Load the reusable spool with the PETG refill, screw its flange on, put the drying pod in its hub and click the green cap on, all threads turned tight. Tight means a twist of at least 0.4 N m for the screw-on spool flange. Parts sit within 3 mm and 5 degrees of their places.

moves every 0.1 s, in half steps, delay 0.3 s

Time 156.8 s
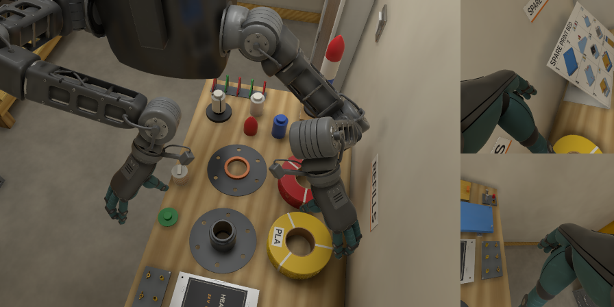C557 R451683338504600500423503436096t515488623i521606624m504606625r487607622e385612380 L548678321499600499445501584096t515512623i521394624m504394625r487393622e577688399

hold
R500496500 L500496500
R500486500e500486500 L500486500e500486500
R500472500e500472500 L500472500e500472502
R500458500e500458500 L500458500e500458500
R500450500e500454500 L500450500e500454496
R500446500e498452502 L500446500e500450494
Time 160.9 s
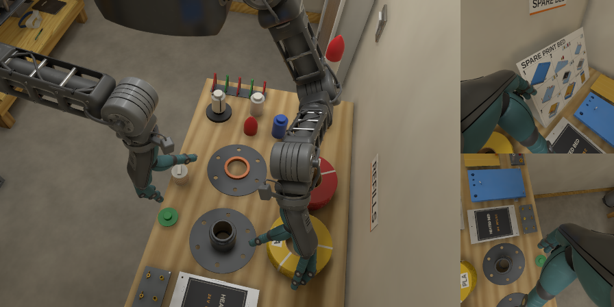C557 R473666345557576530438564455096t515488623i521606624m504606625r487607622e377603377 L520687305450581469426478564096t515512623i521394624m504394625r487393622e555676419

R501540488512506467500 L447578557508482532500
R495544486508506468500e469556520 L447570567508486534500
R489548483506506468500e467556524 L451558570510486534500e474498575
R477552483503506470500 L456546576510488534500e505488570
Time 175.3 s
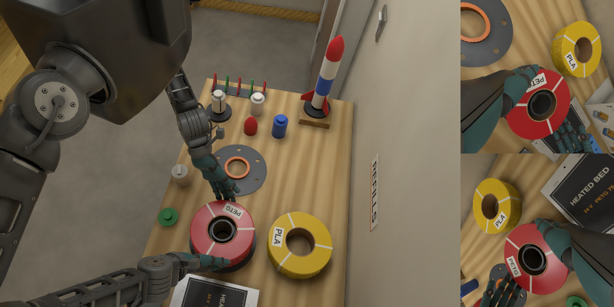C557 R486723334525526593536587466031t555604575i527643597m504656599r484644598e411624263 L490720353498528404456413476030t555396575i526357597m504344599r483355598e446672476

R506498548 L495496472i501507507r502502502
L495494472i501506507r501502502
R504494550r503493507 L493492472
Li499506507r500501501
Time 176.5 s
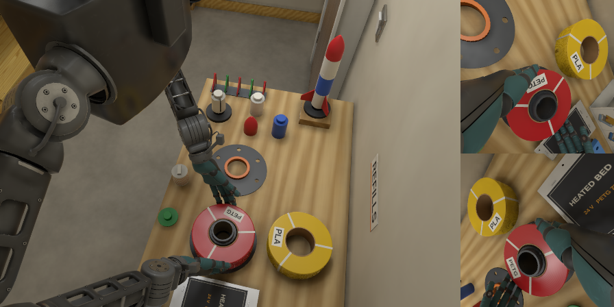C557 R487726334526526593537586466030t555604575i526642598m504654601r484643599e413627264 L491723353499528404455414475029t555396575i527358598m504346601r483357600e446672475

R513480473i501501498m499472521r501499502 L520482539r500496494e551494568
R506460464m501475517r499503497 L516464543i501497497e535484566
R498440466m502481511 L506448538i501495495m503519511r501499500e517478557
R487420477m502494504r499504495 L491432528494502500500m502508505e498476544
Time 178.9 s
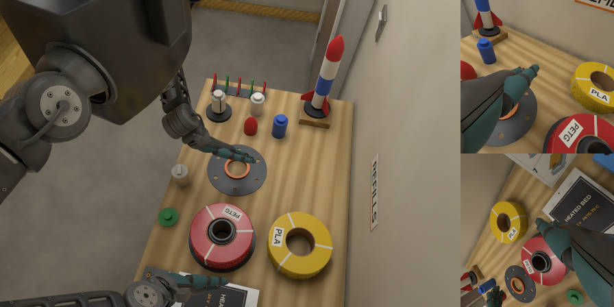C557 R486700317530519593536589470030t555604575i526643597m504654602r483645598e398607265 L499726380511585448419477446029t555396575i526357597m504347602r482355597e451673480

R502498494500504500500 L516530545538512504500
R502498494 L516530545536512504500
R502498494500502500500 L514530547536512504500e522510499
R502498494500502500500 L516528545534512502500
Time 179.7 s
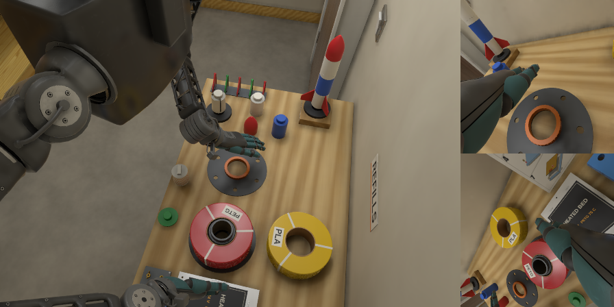C557 R487699315534519592534589469030t555604575i526643597m504654602r483645598e397606266 L505738400501600492411497454029t555396575i526357597m504347602r482355597e457676480

hold
hold
hold
Lt504502501i500501502m500501501
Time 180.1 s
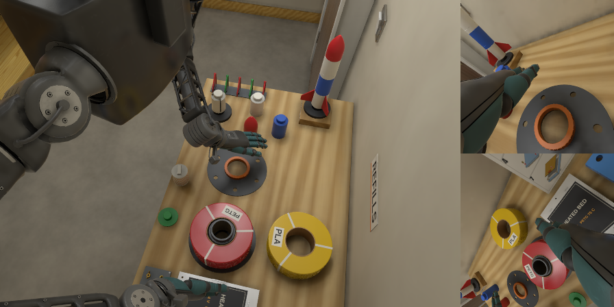C557 R487699315535519592534589468030t555604575i526643597m504654602r483645598e397606266 L506740403500600500410500456029t555396575i526357597m504347602r482355597e458677479

Lt519519511i496509510m499519514r500509508
Lt522547530i493518517m499572521r502546523
Lt500575544i490532523m501602489r506590506
Lt457590540i492525516m502584460r507590467
Lt446572523i496520510m503540456r505557450
Lt459543505
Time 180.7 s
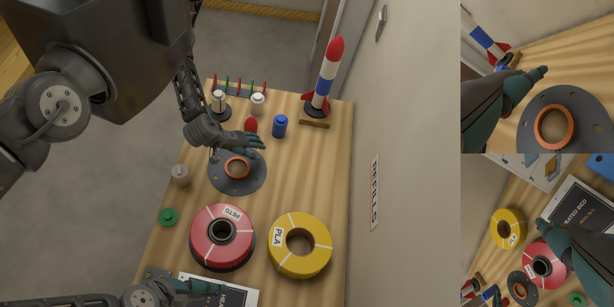C557 R487699315535519592534589468030t555604575i526643597m504654602r483645598e397606266 L506740403500600500410500456027t576437602i519374614m503417622r485403620e458677479

Lt478520497m501502493r501503488
Lt489508498m500500495r500500494
Lt493504498
hold
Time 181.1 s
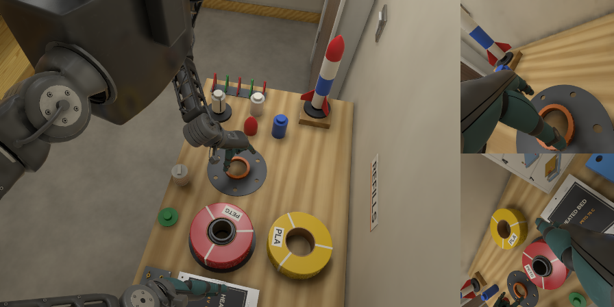C557 R487699315535519592534589468030t555604575i526643597m504654602r483645598e397606266 L506740403500600500410500456066t524507625i515394623m506457579r490460571e458677479

Lt499500500r500500499
hold
hold
hold
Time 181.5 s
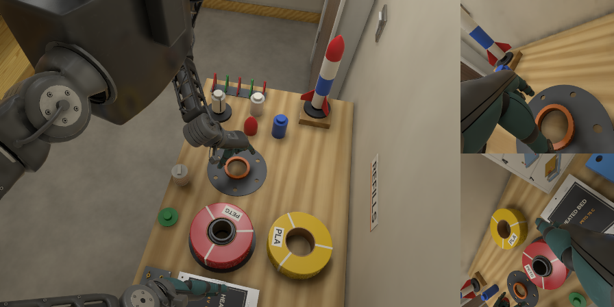C557 R487699315535519592534589468030t555604575i526643597m504654602r483645598e397606266 L506740403500600500410500456072t515513622i515394623m506456575r490460567e458677479

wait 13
L500512500500500502500
L500524500
L500538500
L500544498502500500500
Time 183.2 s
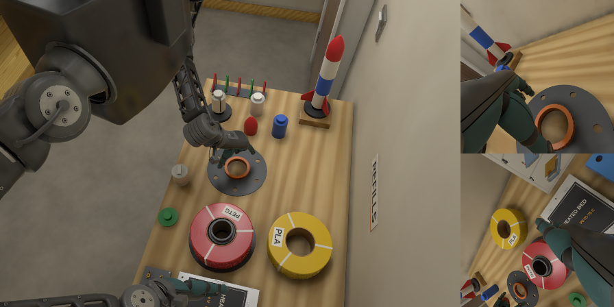C557 R487699315535519592534589468030t555604575i526643597m504654602r483645598e397606266 L506740403500600500410500456072t515512623i515394623m506456575r490460567e458677479

L500542498
L502532498
L500522502
L500514502
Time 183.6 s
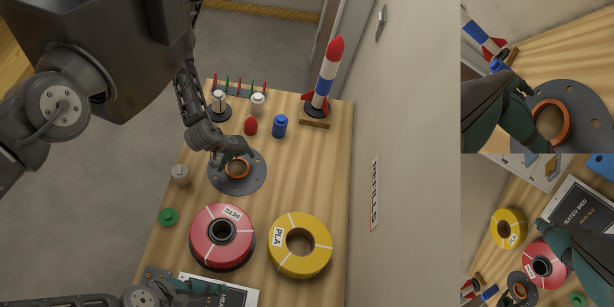C557 R487699315535519592534589468030t555604575i526643597m504654602r483645598e397606266 L506748403500600501410500456072t515512623i515394623m506456575r490460567e459678477

hold
L500502500
hold
hold
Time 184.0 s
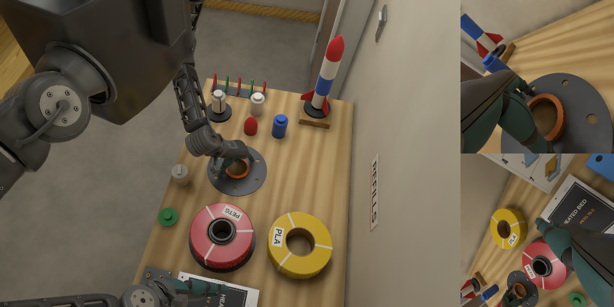C557 R487699315535519592534589468030t555604575i526643597m504654602r483645598e397606266 L506752403500600501410500456072t515512623i515394623m506456575r490460567e459678476

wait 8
L500504500
L500506500
hold
hold
hold
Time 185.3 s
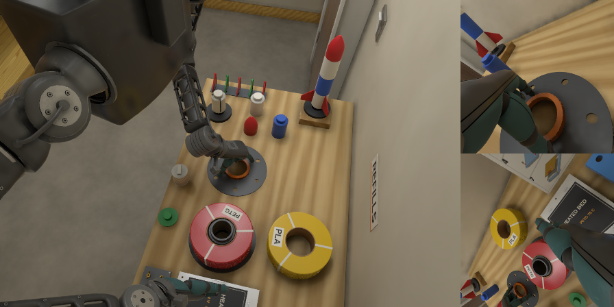C557 R487699315535519592534589468030t555604575i526643597m504654602r483645598e397606266 L506752403500600501410500456072t515513623i515394623m506456575r490460567e459678476

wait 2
Li500501500
L500502500t500491501i500516502
L500498500t500488501i500519502
L498496500t500493502i500511502
R500500500 Lt500493501i500508501
Lt500494500i500501500
L500502500t500497500
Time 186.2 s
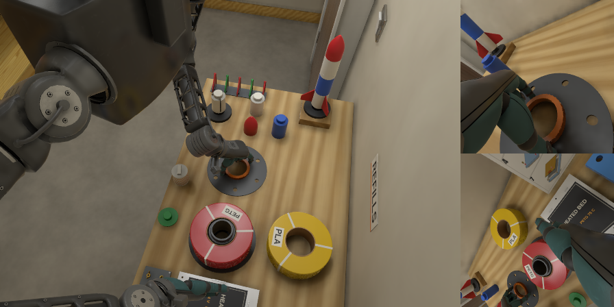C557 R487699315535519592534589468030t555604575i526643597m504654602r483645598e397606266 L507752403500600501410500456057t515504624i515407625m506456575r490460567e459678476

Lt500494501i501510501m500500499r500500499
Lt500482502i501523500m500500497r500500497
Lt501469501i502534498
Lt501467500i502533497m500500497r500500497
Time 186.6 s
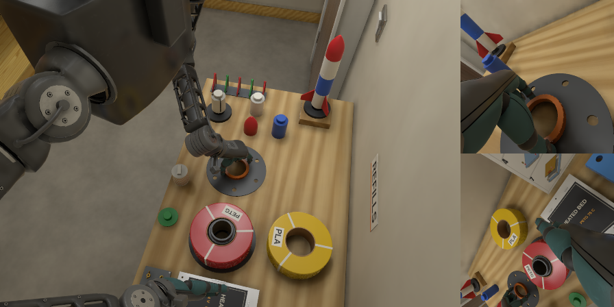C557 R487699315535519592534589468030t555604575i526643597m504654602r483645598e397606266 L506752403500600501410500456055t515502624i515407625m506456574r490460566e459678476

L500500500t502466498i503534496m500500497r500500497
L500496500m500500497
L500484500m500500497r500500497e504498508
L500462500m500500497r500499497e503496512
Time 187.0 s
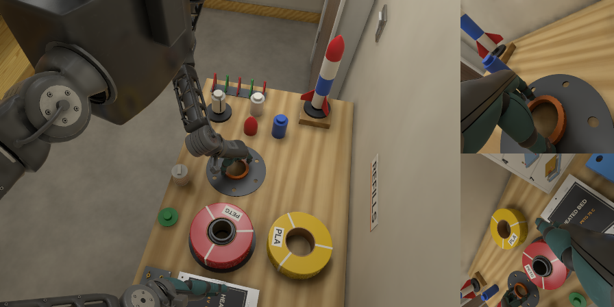C557 R487699315535519592534589468030t555604575i526643597m504654602r483645598e397606266 L506751403500600501410500456053t515501625i515410625m506456570r490460562e459678476

L502442498
L500428496500504500500t501467499m500500497r500499497
L500428492500510500500
L499444488500516500500m500500497r500499498
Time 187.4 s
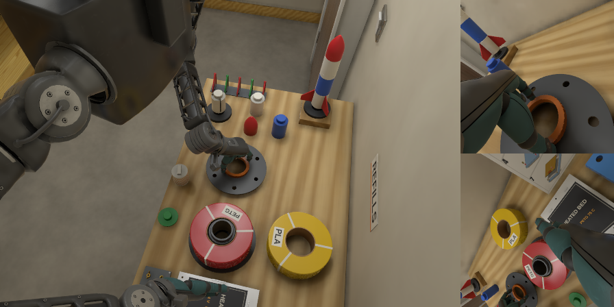C557 R487699315535519592534589468030t555604575i526643597m504654602r483645598e397606266 L506745403500600501410500456053t515501625i515410625m506456567r490459559e459678478

L497464484500524500500
L497480478500532500500
L497492476500538500500m500499499r500499499
L497496474500540500500e537502520
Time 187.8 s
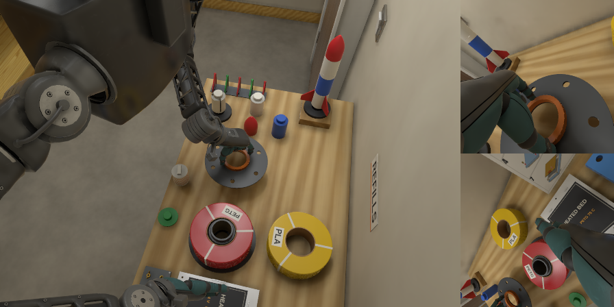C557 R487699315535519592534589468030t555604575i526643597m504654602r483645598e397606266 L506733401500600501406500466053t515501625i515410625m506456564r490458557e459677481

L495498474498538502500
L497496474498538502500
L495498476500538500500
L497496474500540500500
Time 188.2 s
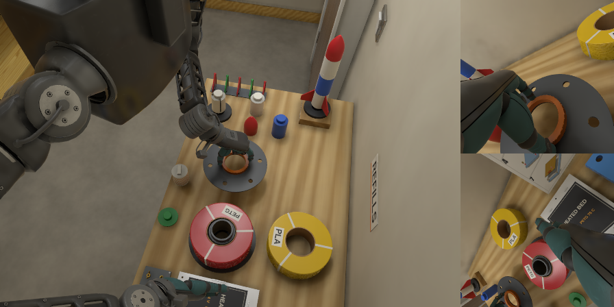C557 R487699315535519592534589468030t555604575i526643597m504654602r483645598e397606266 L505732395500600501400500493053t515501625i515410625m506455563r490457556e466677484

L497498474498540500500
L497496474498538500500
L495496476500538502500
L497496474500538502500e542502508
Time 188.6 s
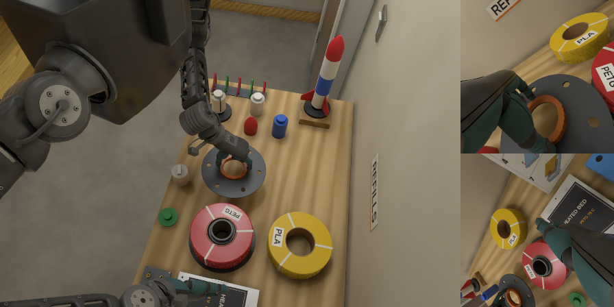C557 R487699315535519592534589468030t555604575i526643597m504654602r483645598e397606266 L504731389500600500403500525053t515501625i515410625m506455563r490457556e472677487

L497496474500538500500e546500508
L495498476498538500500e544500506
L495498476498538502500
L497498478500536502500
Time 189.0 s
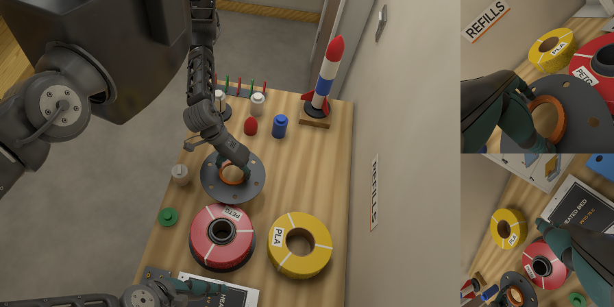C557 R487699315535519592534589468030t555604575i526643597m504654602r483645598e397606266 L503730385500600501412499547053t515501625i515410625m506455563r490457556e480677488

L499496480500530500500
L497496484500522500500
L498498492500512500500
hold
